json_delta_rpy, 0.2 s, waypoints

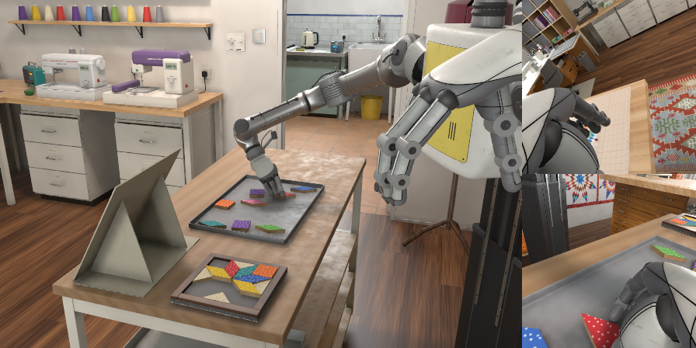R 355 -558 16, -47 1 -88, 2 100 0, 19, tips 16 26 123, 18 75 124, 7 47 80, -11 44 71. L 404 540 482, 0 0 -100, -100 0 0, 104, tips 9 10 133, 25 -112 135, 7 -113 135, -11 -113 131. Base. Camera 645 952 651, -13 -93 -35, -99 14 0

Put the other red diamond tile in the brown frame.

{"right": {"position": {"x": -0.9, "y": -0.8, "z": 0.5}, "rotation": {"roll": 0.1, "pitch": 0.2, "yaw": -0.1}, "grip": 0.11, "thumb": {"thumb_x": 1.1, "thumb_y": 5.8, "thumb_z": 0.0}, "index": {"index_x": 0.0, "index_y": -5.8, "index_z": 0.0}, "middle": {"middle_x": 0.0, "middle_y": 0.0, "middle_z": 0.1}, "ring": {"ring_x": 0.0, "ring_y": 0.0, "ring_z": -0.3}}, "left": {"position": {"x": -0.1, "y": 0.9, "z": -0.3}, "rotation": {"roll": 0.0, "pitch": -0.1, "yaw": 0.0}}}
